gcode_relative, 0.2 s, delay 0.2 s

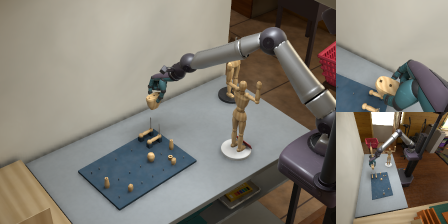R 725 280 234, -1 35 -94, 100 4 1, 20, tips 15 22 124, 15 68 125, 7 45 63, -10 43 56, -22 42 51. Base. Camera -703 1328 1517, 62 -49 -61, -62 -79 0

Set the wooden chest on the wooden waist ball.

G91 G1 X3.3 Y-42.7 Z19.7 A0.3 B-0.3 C-0.5 S5.1
